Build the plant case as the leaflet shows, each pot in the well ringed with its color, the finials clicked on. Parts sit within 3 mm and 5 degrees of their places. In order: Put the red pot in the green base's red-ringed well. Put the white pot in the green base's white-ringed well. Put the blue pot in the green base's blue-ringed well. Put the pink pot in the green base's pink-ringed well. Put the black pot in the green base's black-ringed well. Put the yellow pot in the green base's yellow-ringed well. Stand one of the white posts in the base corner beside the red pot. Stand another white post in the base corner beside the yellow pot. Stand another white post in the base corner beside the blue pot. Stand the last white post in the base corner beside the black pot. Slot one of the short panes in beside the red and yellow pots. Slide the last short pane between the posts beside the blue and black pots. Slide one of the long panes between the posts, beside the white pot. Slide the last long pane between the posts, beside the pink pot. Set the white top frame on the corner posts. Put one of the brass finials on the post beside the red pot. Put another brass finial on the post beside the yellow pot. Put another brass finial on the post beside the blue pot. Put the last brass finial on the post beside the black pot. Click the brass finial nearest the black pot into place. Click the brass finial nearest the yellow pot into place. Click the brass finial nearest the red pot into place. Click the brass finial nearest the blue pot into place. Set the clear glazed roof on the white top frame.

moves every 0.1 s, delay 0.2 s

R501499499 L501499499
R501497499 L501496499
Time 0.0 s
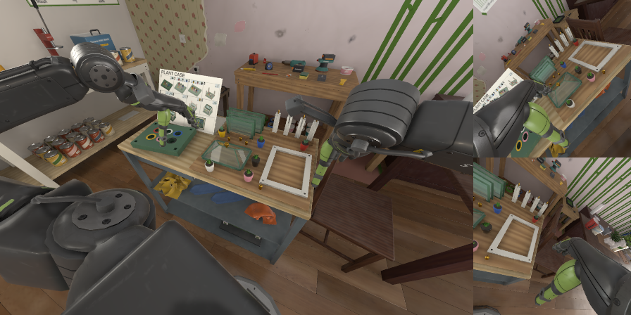C545 R553574315500600501562500578096t515488623i521606624m504606625r487607622l472604602e601530250 L456572345500600499438499422096t515512623i521394624m504394625r487393622l472396602e383536279 E539545

R500490499e499491501 L501490499e500491500
R500481499e499482501 L500482499e500482499
R501475499e499477500 L500475499e500478500
R501475499e499477500 L501474499e500480501
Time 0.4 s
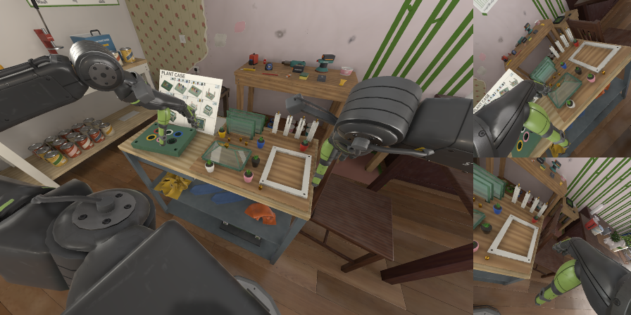C545 R553573315500600500562500578096t515488623i521606624m504606625r487607622l472604602e601531250 L457571345500600499438499422096t515512623i521394624m504394625r487393622l472396602e383537279 E539545

R501478499e499479501 L501477499e500480501
R500479499e499480501 L501479499e500479500
R500482499e500481501 L501481499e500480499
R501488498e500485501 L500487498e499483498
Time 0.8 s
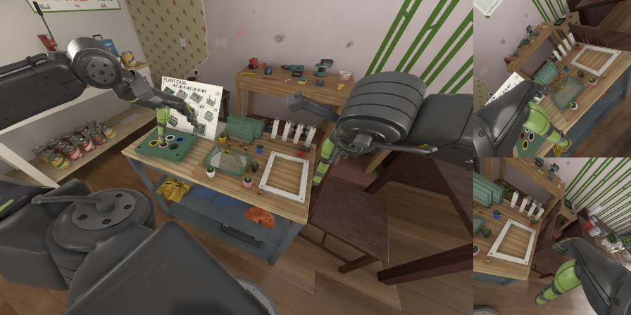C545 R553572315500600500562500578096t515488623i521606624m504606625r487607622l472604602e600530250 L456570345500600499438499422096t515512623i521394624m504394625r487393622l472396602e383537279 E539545

L500495498
hold
hold
hold
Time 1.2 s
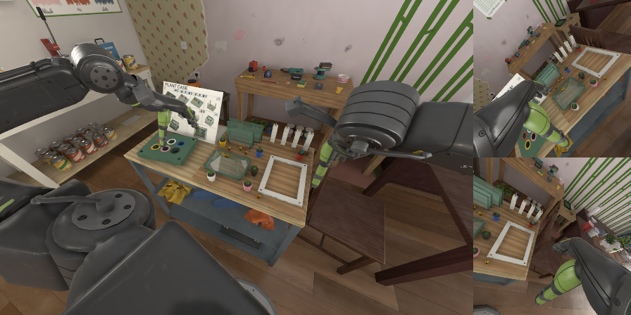C545 R553574315500600500562500578096t515488623i521606624m504606625r487607622l472604602e601530250 L456572345500600499438499422096t515512623i521394624m504394625r487393622l472396602e383536279 E539545

hold
hold
R500499498500501502500
R500501498500502505500
R500503497499503508500
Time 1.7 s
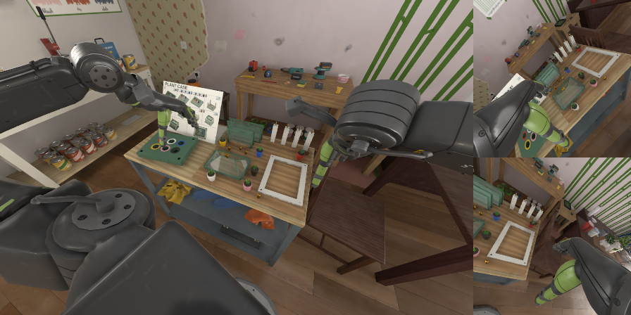C545 R553574315500600500562500578096t515488623i521606624m504606625r487607622l472604602e601530250 L456572345500600499438499422096t515512623i521394624m504394625r487393622l472396602e383536279 E539545

R499505495498505511500e505504496
R498506494498507514500e507505494
R498506493497509517500e510509492
R497506492496511521500e512511490
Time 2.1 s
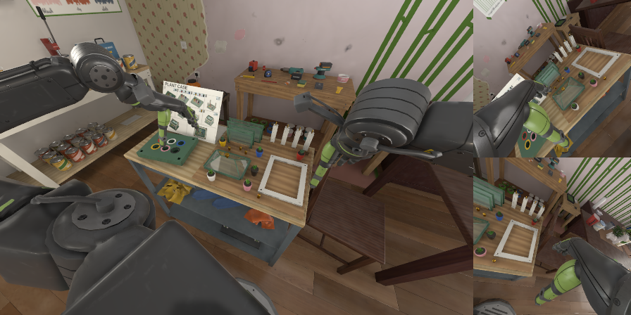C545 R552575314488599499566509575096t515488623i521606624m504606625r487607622l472604602e603532248 L456572345500600499438499422096t515512623i521394624m504394625r487393622l472396602e383536279 E539545

R496505491496514524500e514513487
R496504491495516527500e514513485
R496502491493518530500e515516483
R497497492492521533500e516517480
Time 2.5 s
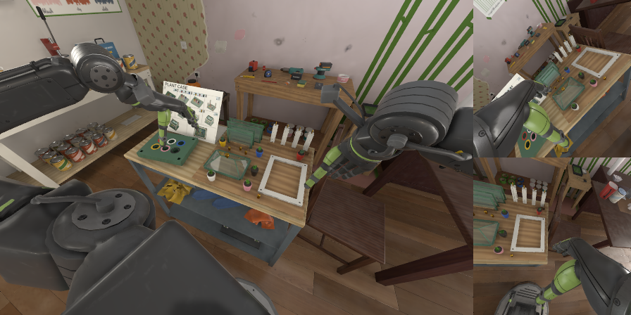C545 R549578311459591498571533562096t515488623i521606624m504606625r487607622l472604602e608536244 L456572345500600499438499422096t515512623i521394624m504394625r487393622l472396602e383536279 E539545

R499493492491523535500e517519476
R502489494490526537500e516519474
R506485496487528539500e515520472
R512481497485530541500e514521469
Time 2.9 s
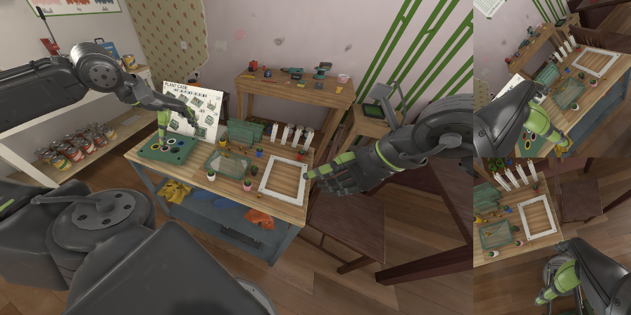C545 R546576308421561509559573534096t515488623i521606624m504606625r487607622l472604602e615544235 L456572345500600499438499422096t515512623i521394624m504394625r487393622l472396602e383536279 E539545

R520477499484531543500e514523466
R529475501482533545500e511521463
R539474502479534548500e509518460
R549475501478534550500
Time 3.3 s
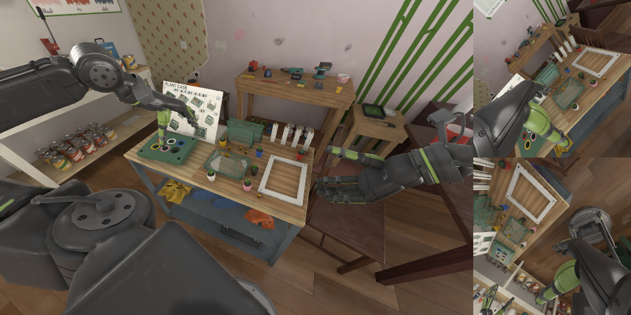C545 R551567309410511541511599497096t515488623i521606624m504606625r487607622l472604602e621553221 L456572345500600499438499422096t515512623i521394624m504394625r487393622l472396602e383536279 E539545

R560478499478533552500
R570482496478533553500
R579487491477533555500
R585493484478532558500
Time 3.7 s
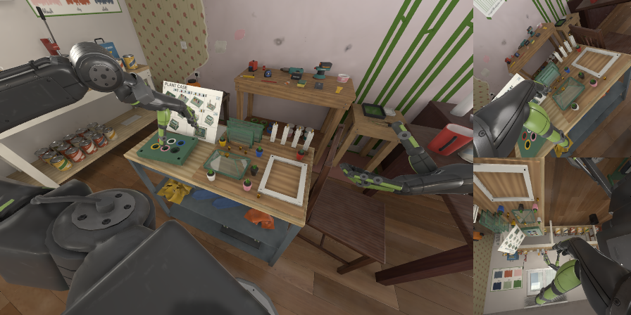C545 R574555312450476583434573481096t515488623i521606624m504606625r487607622l472604602e624561203 L456572345500600499438499422096t515512623i521394624m504394625r487393622l472396602e383536279 E539545

R590500476481531559500
R592506467484531560500
R591511459486531560500
R586514451490531560500
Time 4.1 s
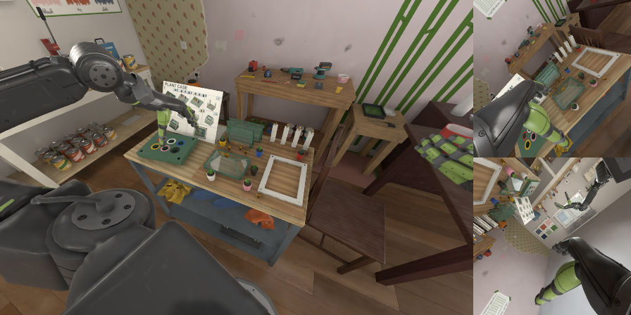C545 R613553307513493599401493513096t515488623i521606624m504606625r487607622l472604602e622564183 L456572345500600499438499422096t515512623i521394624m504394625r487393622l472396602e383536279 E539545

R582517443494532560500
R582521437497534558500
R579525438499537552500
R571528441499539545500
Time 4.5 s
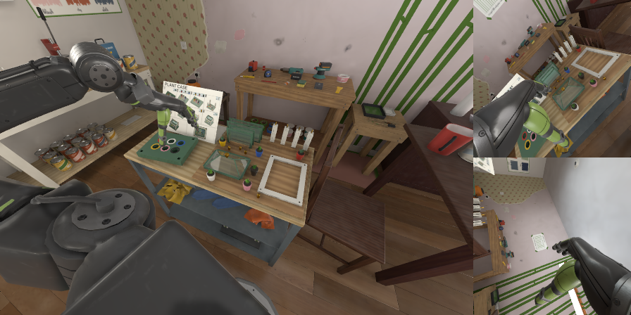C545 R653561285543538582459427556096t515488623i521606624m504606625r487607622l472604602e616560163 L456571345500600499438499422096t515512623i521394624m504394625r487393622l472396602e383536279 E539545

R561530441499538540500
R552530438501538537500
R542531434503538534500
R532529433503537530500
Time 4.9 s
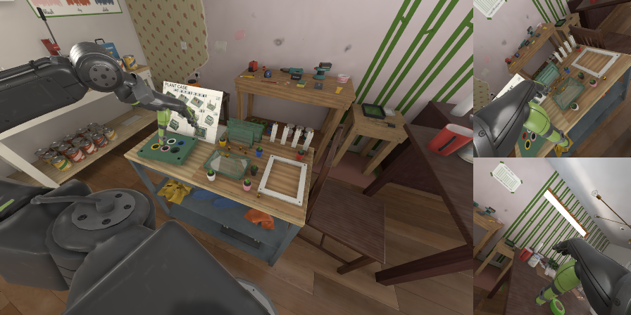C545 R684575257542571556548430553096t515488623i521606624m504606625r487607622l472604602e611555154 L456571345500600499438499422096t515512623i521394624m504394625r487393622l472396602e383536280 E539545

R527523436500535524500
R525514442496531517500
R524505449493526511500
R521500454491523509500
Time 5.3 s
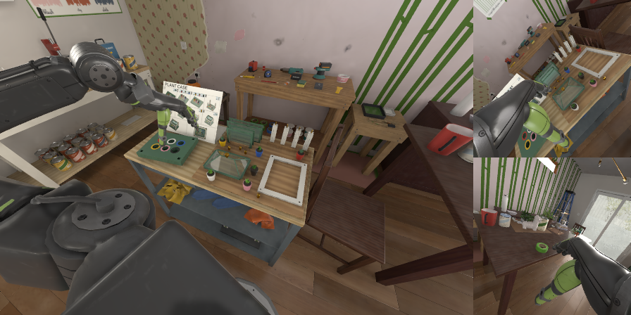C545 R700588227531587538592462510096t515488623i521606624m504606625r487607622l472604602e609552151 L456571345500600499438499422096t515512623i521394624m504394625r487393622l472396602e383536280 E539545

R516499458491521509500e508505511
R510498461493519509500e508504510
R505497465494518509500e506499510 Le501499500
R500498469494516509500e506498510 Le501500500
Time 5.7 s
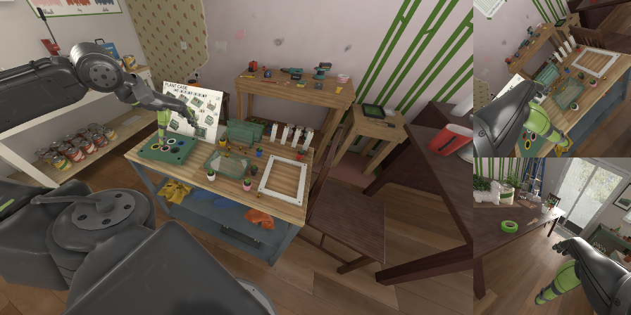C545 R708590205526595518595478478096t515488623i521606624m504606625r487607622l472604602e611555155 L456572345500600499438499422096t515512623i521394624m504394625r487393622l472396602e383536279 E539545

R497496471495515509500
R494497475496513509500
R493497480497512508500
R494497483498510507500
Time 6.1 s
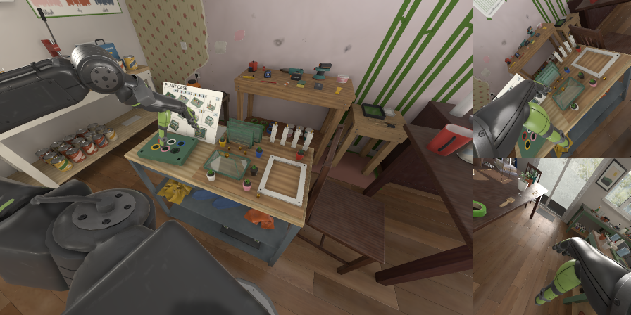C545 R709590190516599506589488456096t515488623i521606624m504606625r487607622l472604602e613554158 L456572345500600499438499422096t515512623i521394624m504394625r487393622l472396602e383536279 E539545

R494497487498508507500
R494497490499507505500
R494497493499505504500
R496498495499503503500
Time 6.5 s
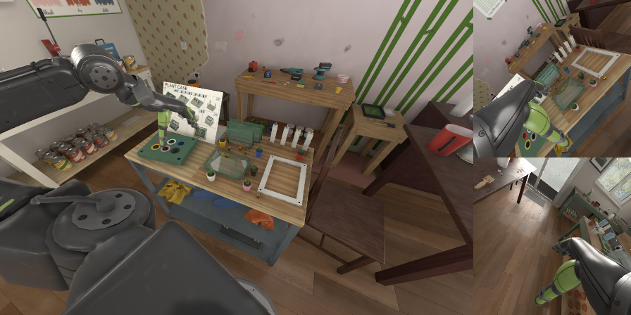C545 R705589181504600501582497443096t515488623i521606624m504606625r487607622l472604602e615554161 L456572345500600499438499422096t515512623i521394624m504394625r487393622l472396602e383536279 E539545

R498499498
R499499500500501500500
R499499500
hold
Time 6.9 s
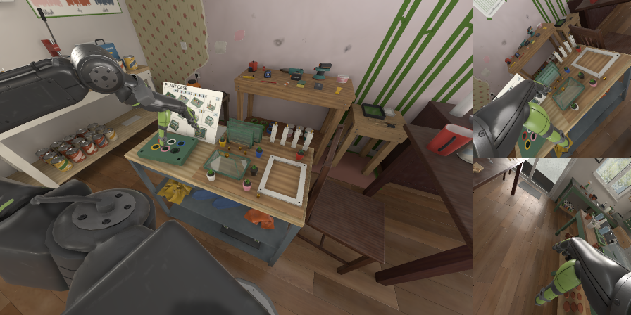C545 R704589179500600500579500439096t515488623i521606624m504606625r487607622l472604602e615554162 L456572345500600499438499422096t515512623i521394624m504394625r487393622l472396602e383536279 E539545

hold
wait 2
R499497501
hold
hold
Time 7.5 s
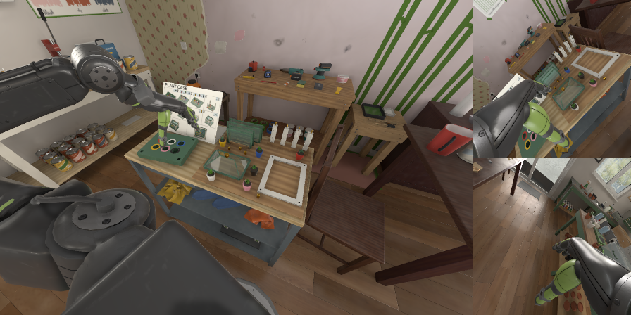C545 R704589179500600500579500438096t515488623i521606624m504606625r487607622l472604602e615554162 L456572345500600499438499422096t515512623i521394624m504394625r487393622l472396602e383536279 E539545

R499499501
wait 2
Rr500499500
Ri501500500m501500500r500480501l501492504
Ri502500500m502500500r501448487l503463506
Rr502437457l507439486
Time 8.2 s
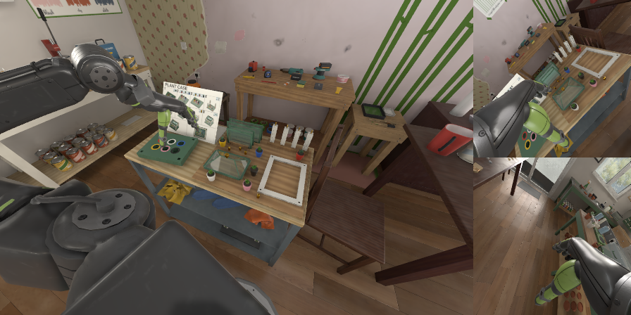C545 R704589179500600500579500438096t515488623i521606624m504606625r487606622l472604602e615554162 L456572345500600499438499422096t515512623i521394624m504394625r487393622l472396602e383536279 E539545

Ri502500500r502456447l507445457
Rr502484459l505472452
Rr501498486l501496471
Rr500500498l500501491
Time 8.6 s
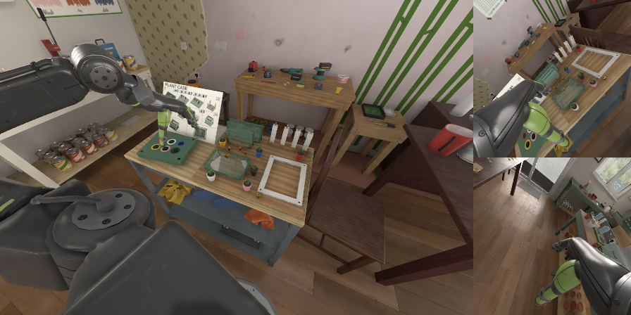C545 R704589179500600500579500438096t515488623i523605624m506606625r489540576l480539578e615554162 L456572345500600499438499422096t515512623i521394624m504394625r487393622l472396602e383536279 E539545

Rr500500498l500500498
Rr500500498l500500498 B501504504
Rr500500498 B504512512
Rr500500498 B507521521
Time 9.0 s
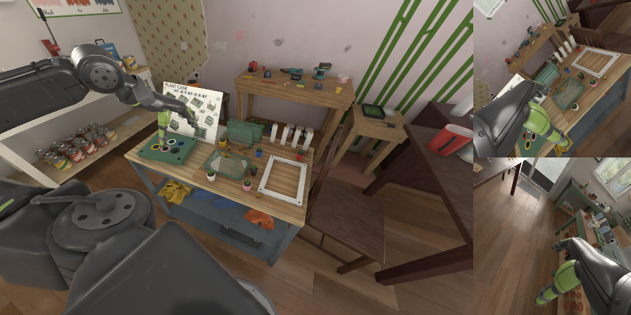C545 R704589179500600500579500438096t515488623i524605624m506606625r490540569l479539561e615554162 L456572345500600499438499422096t515512623i521394624m504394625r487393622l472396602e383536279 E539545

B509529529
Rr500501499 B511536536
B513543543
B515549550
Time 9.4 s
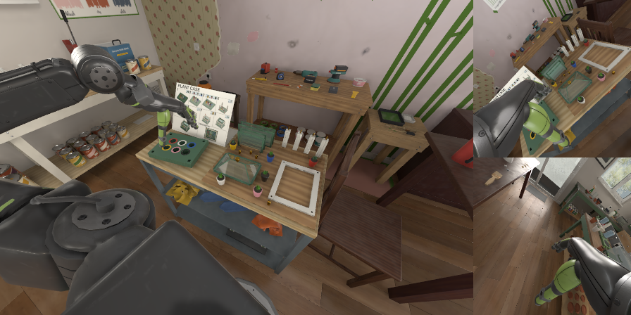C545 R703589180500600500579500438096t515488623i524605624m506606625r490540566l479539559e614554159 L455572346500600499438499422096t515512623i521394624m504394625r487393622l472396602e384536280 E539545

B516555555
B517559559
B517563563
B518565566
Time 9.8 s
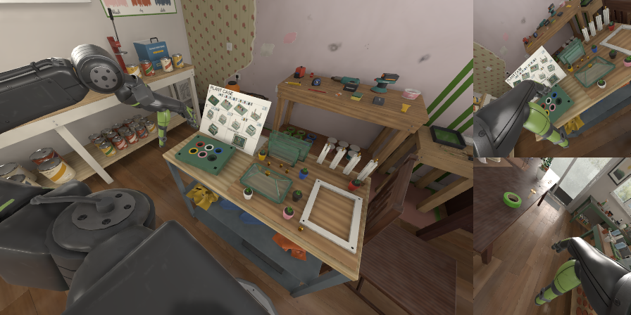C545 R703589179500600500579500438096t515488623i524605624m506606625r490540566l479539559e614554156 L456572346500600499438499422096t515512623i521394624m504394625r487393622l472396602e385536279 E539545

B518567567
B518567567
B518566566
B518563563
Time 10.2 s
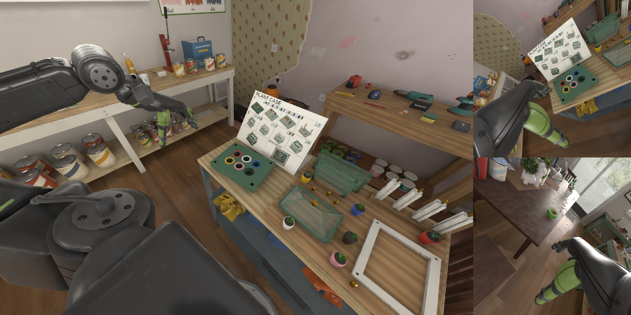C545 R703589179500600500579500438096t515488623i524605624m506606625r490540566l479539559e615554155 L456572345500600499438499422096t515512623i521394624m504394625r487393622l472396602e386536278 E539545

B517561560
B516557557
B515551552
B513545546
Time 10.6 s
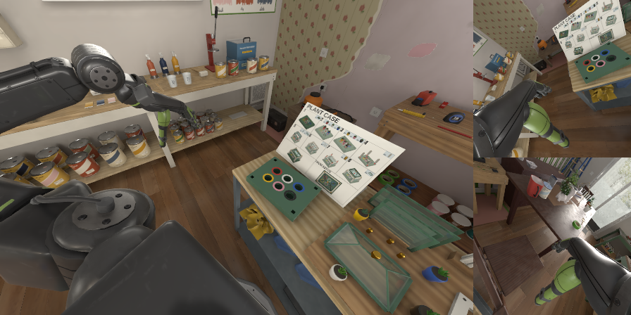C545 R703589179500600500579500438096t515488623i524605624m506606625r490540566l479539559e615554156 L456572345500600499438499422096t515512623i521394624m504394625r487393622l472396602e385536278 E539545

B511538539
B509531531
B508523523
B505515515
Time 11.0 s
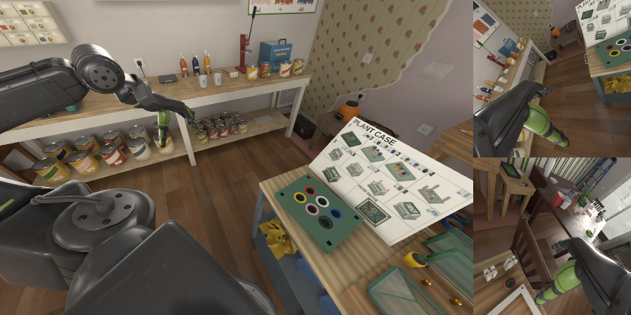C545 R704588179500600500579499438096t515488623i524605624m506606625r490540566l479539559e616554158 L456572345500600499438499422096t515512623i521394624m504394625r487393622l472396602e385536278 E539545

B502507507
hold
hold
hold
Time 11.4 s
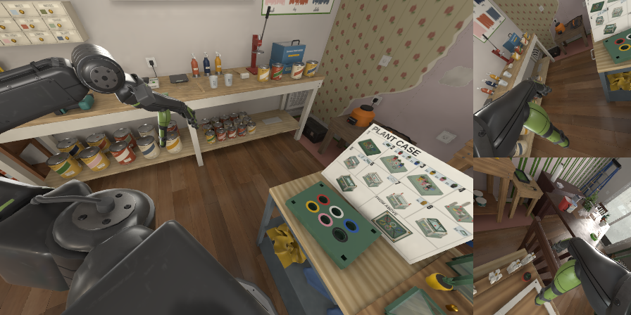C545 R704588179500600500579499438096t515488623i524605624m506606625r490540566l479539559e616554161 L456572345500600499438499422096t515512623i521394624m504394625r487393622l472396602e383536278 E539545

hold
hold
hold
E489500
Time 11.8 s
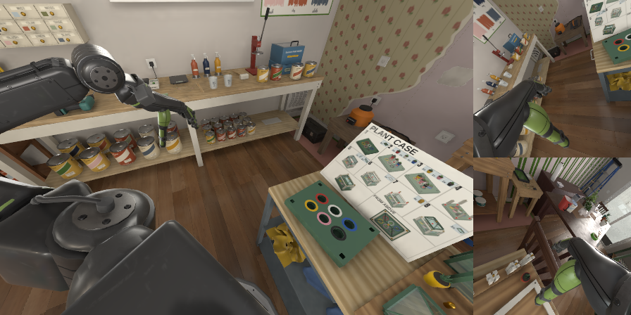C545 R703589179500600500579500438096t515488623i524605624m506606625r490540566l479539559e615554162 L456572345500600499438499422096t515512623i521394624m504394625r487393622l472396602e382536280 E539545

E466501
E435502
E403504
E376504
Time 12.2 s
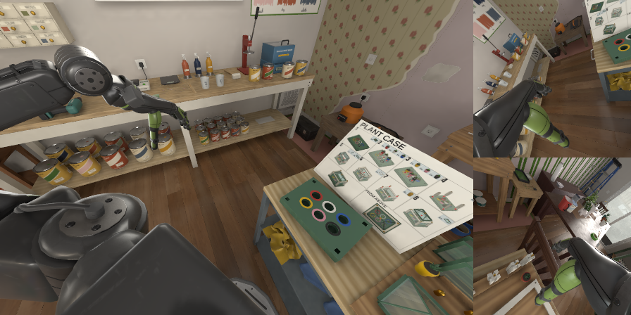C545 R707588195500600500583500444096t515488623i524605624m506606625r490540566l479539559e620554171 L447572341500600499444499417096t515512623i521394624m504394625r487393622l472396602e379536270 E534545

E357505
E347505
E348505
E360505
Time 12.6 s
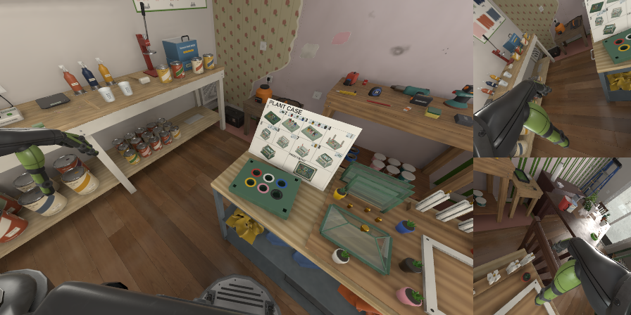C546 R695588306500600500600500495096t515488623i524605624m506606625r490540566l479539559e633554241 L397572299500600499494499400096t515512623i521394624m504394625r487393622l472396602e375535203 E503546

E380504
E409503
E444502
hold
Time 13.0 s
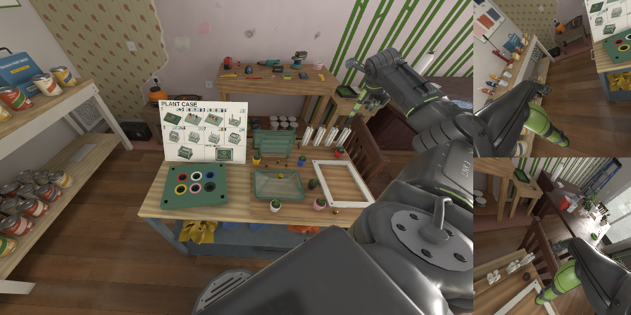C547 R618588403500600500586500552096t515488623i524605624m506606625r490540566l479539559e603553314 L375571230501600500551499414096t515512623i521394624m504394625r487393622l472396602e411535138 E469547

hold
hold
hold
hold
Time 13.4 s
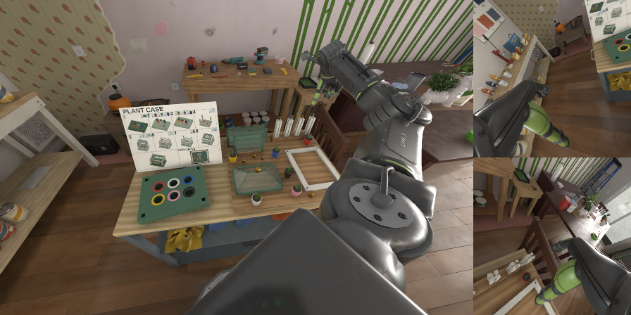C548 R592588418500600500578500563096t515488623i524605624m506606625r490540566l479539559e590553328 L376571213501600500563499422096t515512623i521394624m504394625r487393622l472396602e424535127 E461548

hold
R502512499500499500500
R504526499500497500500t500505501i500493501m500494500
R507538498500495500500t500512501i500485501m500488500
R508544498500495500500t500512501i500486501m500488500
R507547498500495500500t500513500i500489500m500488500
